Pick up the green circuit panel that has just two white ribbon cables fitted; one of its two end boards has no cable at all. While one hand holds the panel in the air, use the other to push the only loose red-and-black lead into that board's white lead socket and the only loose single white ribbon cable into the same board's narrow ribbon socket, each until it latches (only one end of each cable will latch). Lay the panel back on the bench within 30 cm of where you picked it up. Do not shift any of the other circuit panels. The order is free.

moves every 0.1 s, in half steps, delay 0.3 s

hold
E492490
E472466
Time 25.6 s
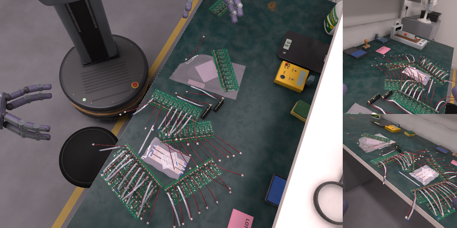C567 R401693333593535515524475406151t522413676i522587676m478587676r478413676e284702411 L537668412498523403401484498151t522588676i522412676m478412676r478588676e478727521

E450439
E437424
E444432
E464457
hold
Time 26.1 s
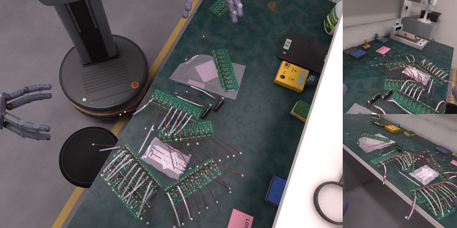C567 R401693333593535515524475406151t522413676i522587676m478587676r478413676e284702411 L537668412498523403401484499151t522588676i522412676m478412676r478588676e478727521

hold
hold
hold
hold
hold
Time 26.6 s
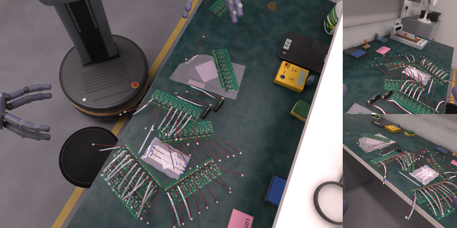C567 R401693333593535515524475406151t522413676i522587676m478587676r478413676e284702411 L537668412498523403401484499151t522588676i522412676m478412676r478588676e478727521

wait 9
R516496499514504497500t500506500i500494500m500494500r500506500 L495508461507498500500t500494500i500506500m500506500r500494500
R531494497529510496500t500512500i500488500m500488500r500512500 L491514421514496500500t500488500i500512500m500512500r500488500
R538494494535510495500t500511500i500489500m500489500r500511500 L491518407516494499500t500489500i500512500m500512500r500488500
R537494496533510494500t500509500i500489500m500489500r500511500 L493518408516494499500t500491500i500511500m500511500r500489500
R536492498533512494500t500506500i500489500m500489500r500511500 L492516409514494500500t500494500i500511500m500511500r500489500e571472474
R534492499533512494500t500505500i500489500m500489500r500511500 L490516408514494500500t500495500i500511500m500511500r500489500e573470465
R534492496533510494500t500505500i500489500m500489500r500511500 L490518408517494500500t500495500i500511500m500511500r500489500e576462460
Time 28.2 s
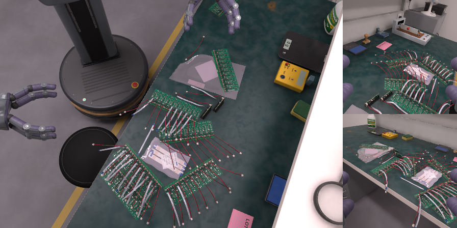C567 R408691332595529516518495402132t522424676i522575676m478575676r478425676e288704409 L536671396501532405401485494132t522576676i522425676m478425676r478575676e491722520

R536492498533510494500t500507500i500489500m500489500r500511500 L490518408517494500500t500493500i500511500m500511500r500489500
R536492498533512494500t500508500i500489500m500489500r500511500 L490516408514494500500t500492500i500511500m500511500r500489500
R536492498532512495500t500509500i500489500m500489500r500511500 L490516408514494500500t500491500i500512500m500512500r500488500
R536492498532510495500t500509500i500489500m500489500r500511500 L490516408516494499500t500491500i500512500m500512500r500488500e563450429
R536492498533510494500t500509500i500489500m500489500r500511500 L492516409516494499500t500491500i500512495m500512495r500488495e560444430
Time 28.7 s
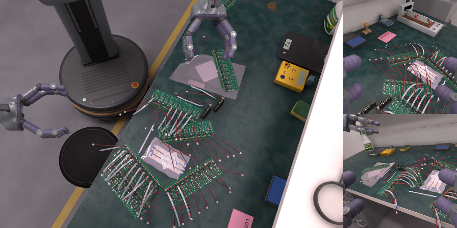C567 R418689332597518513508527404106t522434676i522559676m478559676r478441676e291706407 L533677371505547412402486487106t522566676i522441676m478441676r478559676e512711508

R531492497531510494500t500509500i500488500m500488500r500512500 L490514416513496499500t500491500i500512488m500512488r500488488e555436438
R527492499528510495500t500509500i500488500m500488500r500512500 L493512425512496501500t500491500i500513481m500513481r500487481e538448434
R529492500526510494500t500510500i500488500m500488500r500512500 L495512426512496501500t500490496i500511485m500511485r500489485e516474419
R530494499528510495500t500512500i500487500m500487500r500513500 L493516422512496501500t500488489i500510491m500510491r500490491e500490408
R531494497529510496500t500512500i500487500m500487500r500513500 L492516417513496499500t500488484i500510497m500510497r500490497e488492400
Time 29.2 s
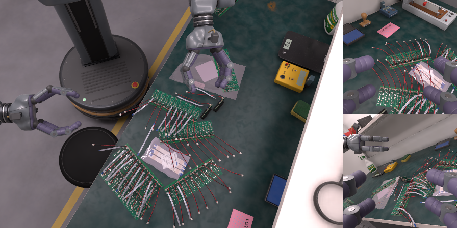C567 R427686331599511508501555416075t522448676i522543676m478543676r478457676e294707406 L531682346510559420403489480072t522552676i522461668m478461668r478539668e527696489

R533492498531510494500t500513500i500488500m500488500r500512500 L490516411514494500500t500488484i500512499m500512499r500488499e480490394
R534492499532510495500t500513500i500494500m500494500r500506500 L487516409514494500500t500490490i500512500m500512500r500488500e474486390
R536492498533512494500t500513499i500496499m500496499r500504499 L488516407516494499500t500492495i500505500m500505500r500495500e470480392
R536492498533512494500t500507498i500489497m500489497r500511497 L488516407516494499500t500494499i500505500m500505500r500495500e463474395
R534492499533510494500t500501500i500498500m500498500r500502500 L488516407514494500500t500495500
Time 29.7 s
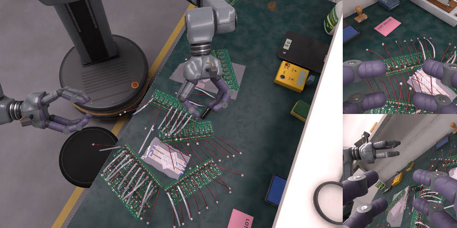C567 R436684330600504501497576436039t522466676i522524676m478524676r478476676e297708404 L529687324513569429404492474036t522533659i522477656m478477656r478523656e524693461

R534490499532512495500t500506499i500492498m500492498r500508498 L489516406514494500500t500492500
R537492499532512495500t500520493i500476489m500476489r500524489 L489516406516496499500i500501500m500501500r500499500
R534492499532510495500t500503501i500504501m500504501r500496501 L489516410514496497500t500494500
R530492499528510495500t500496502i500510503m500510503r500490503 L490514423511494498500t500499500i500501500m500501500r500499500
R524492500525510495500 L492512434508496498500t500496497i500508496m500508496r500492496
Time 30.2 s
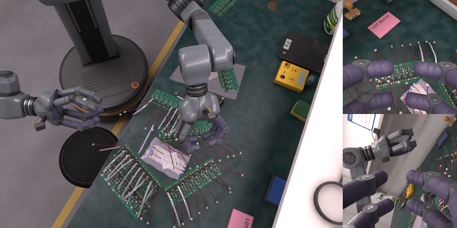C567 R447682329600501491496593464019t522478675i522516675m478516675r478484675e299706400 L527692299516579441405496468019t522522656i522484656m478484656r478516656e512681432

R523494501524508497500 L493508447507498500500t500499500i500501500m500501500r500499500
R530492499528508495500e515500489 L496504471503498499500t500498500i500498500m500498500r500502500
R530492499528510495500e522508493 Li500496502m500496502r500504502
R519494501516506499500
Lt500499500
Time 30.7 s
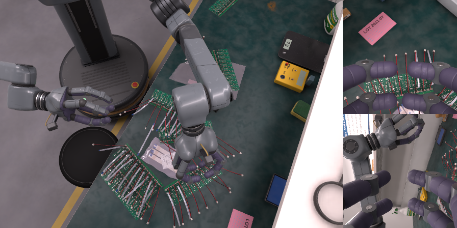C567 R455680328599500483498599490023t522479676i522521676m478521676r478479676e302705397 L524696281518585451406499465010t522517655i522488655m478488655r478512655e499665416

hold
hold
hold
hold
R500506500e501508503 L500504500e495508497
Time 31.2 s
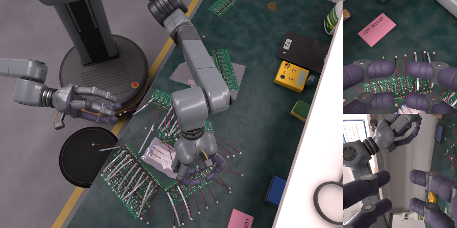C567 R458679328598500480500600500024t522478676i522521676m478521676r478479676e304706396 L525696280519585450406500465012t522516656i522484656m478484656r478516656e500666416

R500518500e501520503 L497516501e495520497
R500532500e499532502 L497534501e498532499
R500544500e497538501 L501546498e500540500
R500548500e496542502 L503548499e500542500
R500542500e499540502 L500540500e500540500
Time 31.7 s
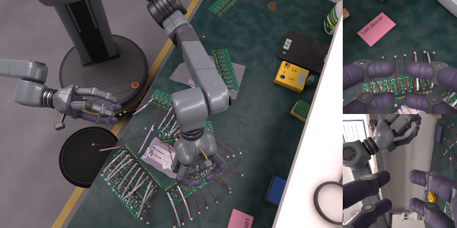C567 R458682328598500480500600500024t522478676i522521676m478521676r478479676e304710397 L524699281518585450406500465012t522516656i522484656m478484656r478516656e499670416

R500536500e500538500 L499534502e498536499
R500534500e500536500 L499534502e498536499
R500534500e498536499 L500536500e498534499
R500534500e498538499 L500536500e498534499
R500536500e500538500 L500536500e500536500
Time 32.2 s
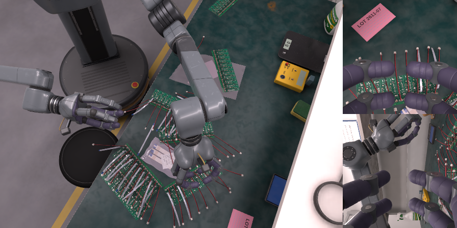C567 R458694328598500480500600500024t522478676i522521676m478521676r478479676e304721397 L525711281519585450406500465012t522516656i522484656m478484656r478516656e499681416

R500532500e500538500 L499532502e500534500
R499522502e499534497 L499522502e499528497
R499508502e499518497 Le498514496
Re498504499 L500498500
hold
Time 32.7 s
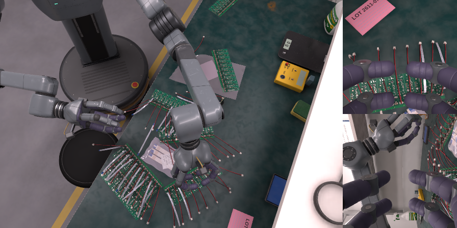C567 R458704328598500480500600500024t522478676i522521676m478521676r478479676e304731397 L524721281519585450406500465012t522516656i522484656m478484656r478516656e499691416

hold
hold
L501508503503500499500t500506500i500494500m500494500r500506500
L499512504504500501500t500514502i500486500m500486500r500514500
L499512504506500502500t500515500i500485500m500485500r500515500e500488500
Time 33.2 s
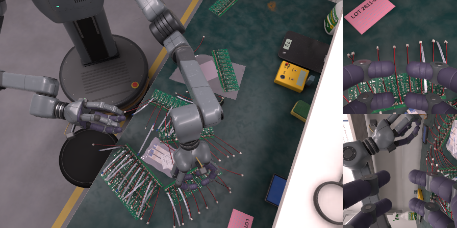C567 R458704328598500480500600500024t522478676i522521676m478521676r478479676e304731397 L524721280519585450406500465012t522516656i522484656m478484656r478516656e499691416

L498514506t500510500e506490499
L498514506503500502500e506492499
L499514504505502503500
L501512506506502502500
L499512504
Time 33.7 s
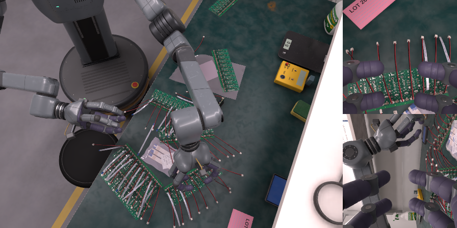C567 R458704328598500480500600500024t522478676i522521676m478521676r478479676e304731397 L524724282518587453406500465042t522531656i522470656m478470656r478530656e500689416

R500500500 L499508502502500501500
L501504503
hold
hold
L502520494503500499500
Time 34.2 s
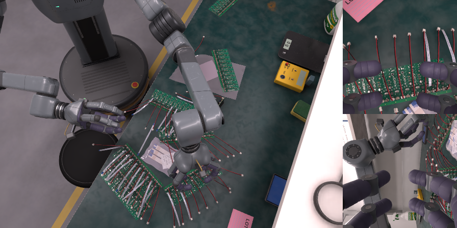C567 R458704328598500480500600500024t522478676i522521676m478521676r478479676e304731397 L524727283516588456406500466044t522532656i522469656m478469656r478531656e499688415

L502542489e488486489
L502546487502500501500e486482488
L506538492
L502530497502500501500
L500528500
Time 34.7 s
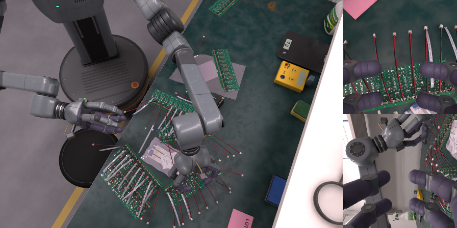C567 R458704328598500480500600500024t522478676i522521676m478521676r478479676e304731397 L524733281516589458406501466044t522532656i522469656m478469656r478531656e497686413

L498524499
L500524500
L502524501502500501500
L500524500
L498514499
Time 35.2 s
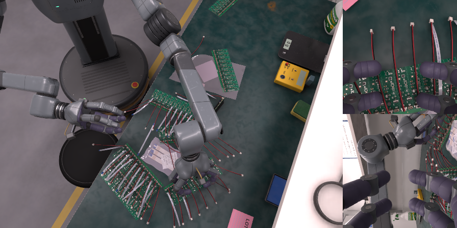C567 R458704328598500480500600500024t522478676i522521676m478521676r478479676e304731397 L525741281516590459406500465044t522532656i522469656m478469656r478531656e495686412

L500508500
Lr500501501
hold
Lt500494500i500504500m500504500r500497501
Lt500487500i500512500m500512500r500488501
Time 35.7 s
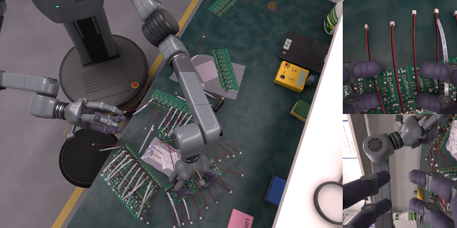C567 R458704328598500480500600500024t522478676i522521676m478521676r478479676e304731397 L525745281515590459406500465044t522532656i522469656m478469656r478531655e493686411

Li500512500m500512500r500488500
Lt500492500i500512500m500512500r500488500
Lt500495500i500505500m500505500r500495500
Lt500504499i500504498m500504498r500497499
Lt500495495i500516491m500516491r500484492
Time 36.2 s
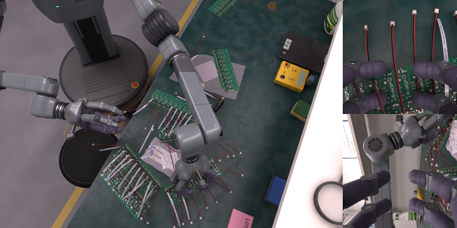C567 R458704328598500480500600500024t522478676i522521676m478521676r478479676e304731397 L525745280515590459406500465022t522520656i522479656m478479656r478521656e493686411

Lt500485489i500529481m500529481r500471481
Lt500477485i500533475m500533475r500467475
Lt500503505i500488508m500490507r500509506
Lt500507508i500483509m500487508
Lt500510508i500479509m500485508r500510505
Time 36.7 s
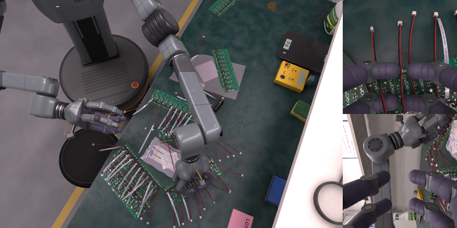C567 R458704328598500480500600500024t522478676i522521676m478521676r478479676e304731397 L525745281515590460406500466000t522512650i522496649m478493650r478507650e493686411

Lt500506503i500489504m500488505r500507503
Lt500501500i500499500r500505502
Lt500498499i500504499m500496502
Lt500496499i500506498m500503500r500499501
Lt500493497i500508495m500508495r500494497
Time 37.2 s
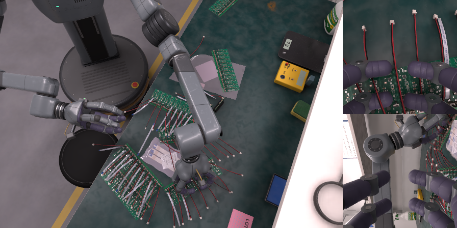C567 R458704328598500480500600500024t522478676i522521676m478521676r478479676e304731397 L525745281515590459406500465020t522519657i522479658m478480657r478516655e493686412

Lt500487492i500517489m500520488r500483490
Lt500482488i500524483m500527481r500475482
Lt500486492i500519488m500521487r500479487
L500498500t500508505i500491507m500493506r500509506
Lt500511506i500490507m500492506
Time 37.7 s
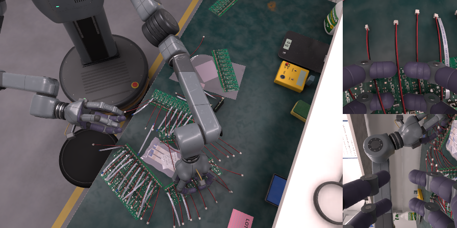C567 R458704328598500480500600500024t522478676i522521676m478521676r478479676e304731397 L525745281515590460406500465000t522509652i522492651m478491651r478507650e493686411

L500502500t500513506i500486507
L500506500t500505502i500492504r500506503
L498508499t500499500i500499500r500504502
L498510499m500499501r500503502
L501512498i500503498m500500501r500502502
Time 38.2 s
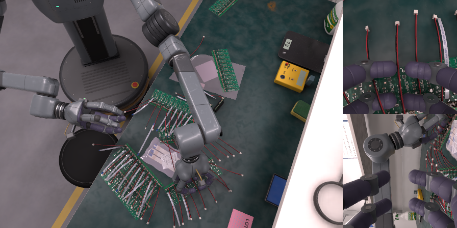C567 R458704328598500480500600500024t522478676i522521676m478521676r478479676e304731397 L525745281515590459406500465015t522517657i522483657m478485656r478513655e493686411

L501514498
Lt500499500i500502499m500501502r500501502
Lr500500502
hold
Lr500500501
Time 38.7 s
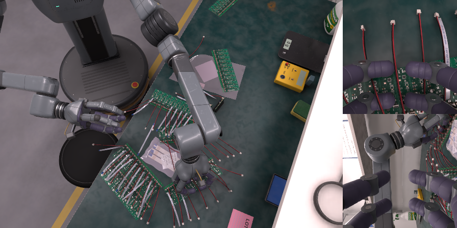C567 R458704329598500480500600500024t522478676i522521676m478521676r478479676e304731397 L525746280515590460406500466012t522515656i522484656m478485655r478515656e492685411

Lt500496500i500504500m500503502r500495500
Lt500495500i500505500m500504501r500494499
L498512499i500505500m500504501r500494499
Lt500496500i500505500m500505500r500494499
L503508499t500496500i500505500m500501500r500496500
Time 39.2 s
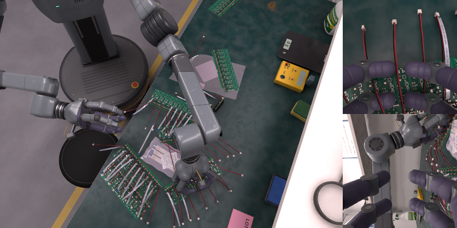C567 R458704328598500480500600500024t522478676i522521676m478521676r478479676e304731397 L525746280515590460406500466006t522512656i522487656m478487656r478512657e492685411

Lt500501499i500501499r500499499
Lt500498498i500505497m500506497r500494496
L503508499t500495495i500509493m500511493r500489492
Lt500492495i500512492m500514492r500486491
Lt500493495
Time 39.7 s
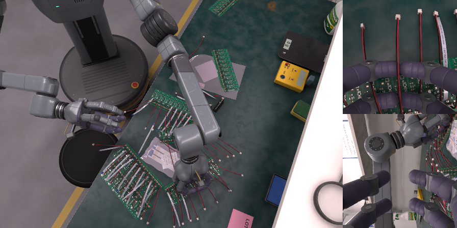C567 R458704328598500480500600500024t522478676i522521676m478521676r478479676e304731397 L524746280515590460406500466000t522509656i522492656m478489656r478509656e492685411

hold
hold
L503506499t500497498i500505497m500509495r500490494
L503502499t500502500i500499500m500503498r500496497
L503500499t500503501i500498501m500503499r500497498
L503496499t500502500i500498500
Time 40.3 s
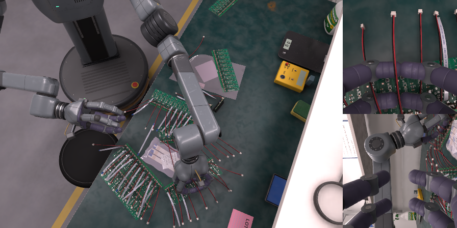C567 R458704328598500480500600500024t522478676i522521676m478521676r478479676e304731397 L524746280515590460406500465000t522507654i522494654m478490656r478509656e492685411

L502494501i500499500
L502492501t500497498i500505497m500507495r500492495
L500490500t500493496i500510494m500511493r500487492
L498488499t500492496i500511494m500512493r500487493
Lt500495497i500507496m500509495r500490495
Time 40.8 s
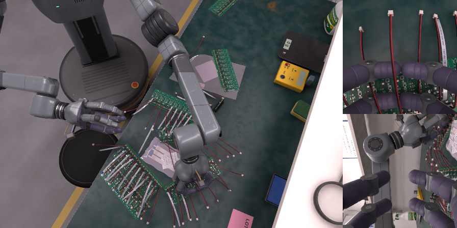C567 R458704328598500480500600500024t522478676i522521676m478521676r478479676e304731397 L525745280515590460406500465000t522510654i522492654m478491655r478507655e493685411

Lt500499500i500502500m500504498r500496498
Lt500502501i500498501m500501500r500499500
Li500498501r500500499
Lm500500499r500500499
Lt500506501i500493501m500495500r500506500
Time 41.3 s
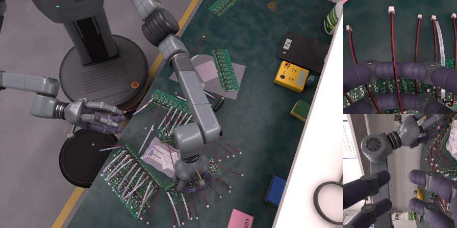C567 R458704328598500480500600500024t522478676i522521676m478521676r478479676e304731397 L525743280515590459406500465000t522509655i522493654m478491655r478506655e493685411

Lt500515502i500483502m500484501r500517502
Lt500521501i500477501m500478501r500524501
Lt500517501r500522501
Lt500509500r500517500
Lr500511500
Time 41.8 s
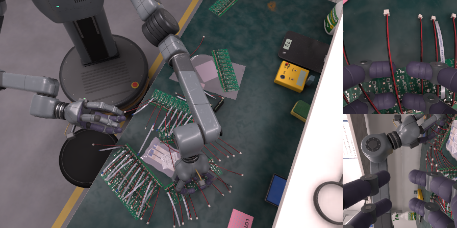C567 R458704328598500480500600500024t522478676i522521676m478521676r478479676e304731397 L525743280515590459406500466026t522524657i522478656m478479656r478520656e493685411

hold
Lt500499499r500504500
Lr500501500
Li500501500r500500501
L500498500r500499501
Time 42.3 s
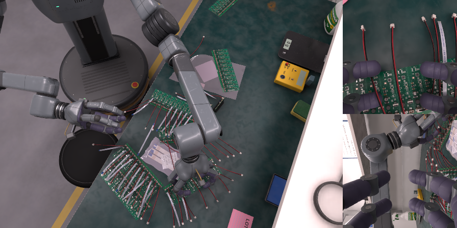C567 R458704328598500480500600500024t522478676i522521676m478521676r478479676e304731397 L525743280515590459406500466045t522532656i522468656m478468656r478536655e493685411

L504492501r500498501
L509484504r500498501
L511480505498500499500r500498501
L511476505r500498500
L509472501494500498500r500498500
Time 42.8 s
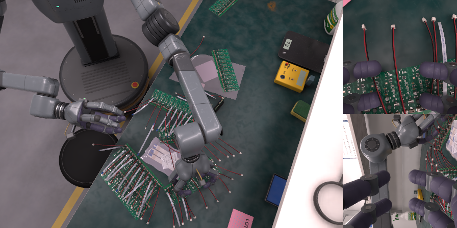C567 R458704328598500480500600500024t522478676i522521676m478521676r478479676e304731397 L526742281515590459406500466044t522532656i522469656m478468656r478534656e494684412

L507466497492500497500
L513472495491500496500
L517476490488500497500
L526490484485500494500
L534496479483500493500
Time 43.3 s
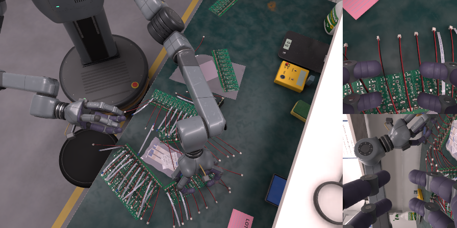C567 R458704328598500480500600500024t522478676i522521676m478521676r478479676e304731397 L528733280517587454406500466044t522532656i522469656m478468656r478532656e499686415

L535502478483500493500
L532500478483500493500
L521500487488500497500
L508500496
hold
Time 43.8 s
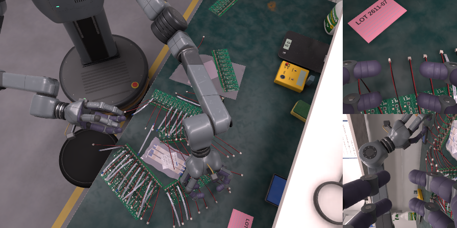C567 R458704328598500480499600500024t522478676i522521676m478521676r478479676e304731397 L537732274522578442406501466044t522532656i522469656m478468656r478532656e501689417

hold
Lt500496500i500504500m500504500r500496500
Lt500488500i500512500m500512500r500488500
Li500512500m500512500r500488500
Lt500491500i500510500m500511500r500489500
Lt500495500m500505500
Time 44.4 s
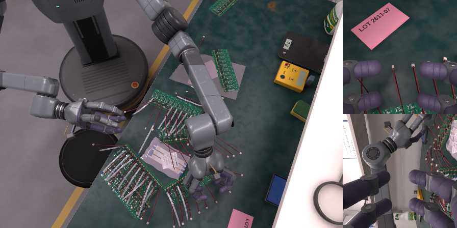C567 R458704328598500480500600500024t522478676i522521676m478521676r478479676e304731397 L538732274522577440406500466035t522527656i522472656m478472656r478528656e502689417

Lt500504499i500504498m500504498r500496498
Lt500495495i500517491m500516491r500483491
Lt500498500i500501500m500501500r500499500
Lt500492497i500510495m500511495r500489495
Lt500501503i500492505m500493505r500508505
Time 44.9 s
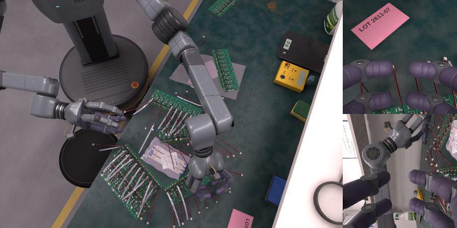C567 R458704328598500480500600500024t522478676i522521676m478521676r478479676e304731397 L538732274522577440406500466015t522520654i522486653m478485654r478514654e502689417

Lm500494503
Lr500508504
Lt500501501
L500506500
L501514498
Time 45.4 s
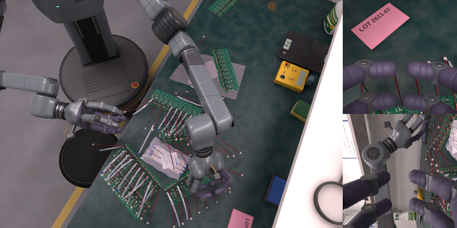C567 R458704328598500480500600500024t522478676i522521676m478521676r478479676e304731397 L538732274522577440406500466013t522517656i522484656m478484655r478515656e502689417

L501520498
L499518497
L501518498
L501516498
L501518498
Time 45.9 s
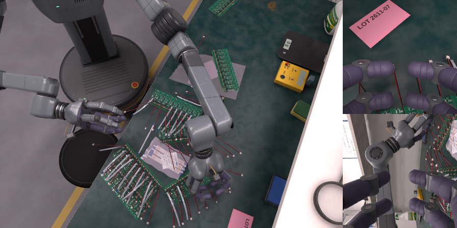C567 R458704328598500480499600500024t522478676i522521676m478521676r478479676e304731397 L538736273522577440406500466015t522517656i522483656m478483656r478517656e501690417

L500518500
L500510500
hold
hold
hold
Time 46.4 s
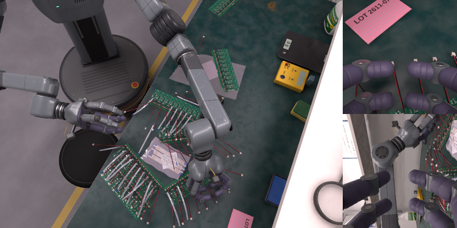C567 R458704328598500480500600500024t522478676i522521676m478521676r478479676e304731397 L539740273522577440406500466015t522517656i522483656m478483656r478517656e500691416

Lt500494500i500504500m500504500r500496500
L500500500i500505500r500495500
Lt500494500i500505500m500505500r500495500
Lt500496500i500505500m500505500r500495500
Lt500497500i500505500m500505500r500495500
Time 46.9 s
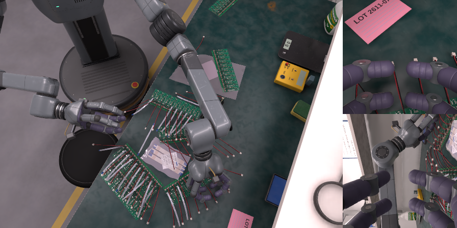C567 R458704328598500480500600500024t522478676i522521676m478521676r478479676e304731397 L539740273522577440406500466008t522513656i522486656m478485656r478514656e500691416

Lt500497500i500505500m500505500r500495500
Lt500496500i500504500m500505500r500496500
Lt500500499i500502499m500502499r500498498
Lt500500498i500502498m500502498r500497497
hold
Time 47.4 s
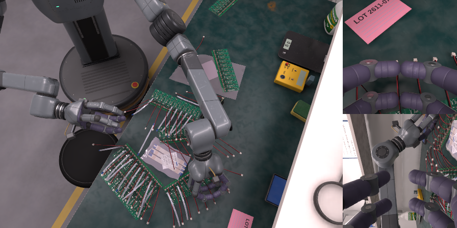C567 R458704328598500480500600500024t522478676i522521676m478521676r478479676e304731397 L538740273522577440406500466000t522508656i522492657m478491657r478509657e500691416

hold
hold
L493486507503500499500
L488470514
L486464517503500502500
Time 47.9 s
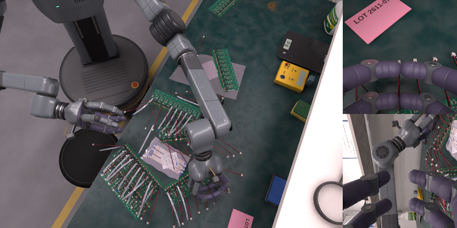C567 R458704328598500480500600500024t522478676i522521676m478521676r478479676e304731397 L538740273522577440406500466000t522509655i522492655m478491656r478508656e500691416

L486468520505500503500r500498499
L485470519506500502500
L483474522506500502500
L480478525506500502500e512510511
L479482527508500503500
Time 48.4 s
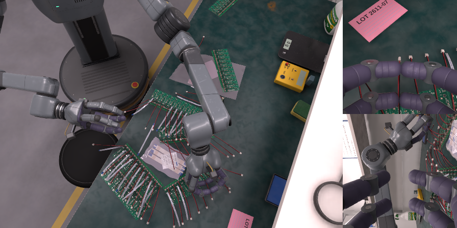C567 R458704328598500480500600500024t522478676i522521676m478521676r478479676e304731397 L535732277521579443406501465000t522509655i522492655m478491656r478508656e504692420

L479482527509500504500i500502499m500502499r500497499
L479482527509500504500
L486480517
L494480508505500503500t500498500r500499499
L499480502506500502500r500500499
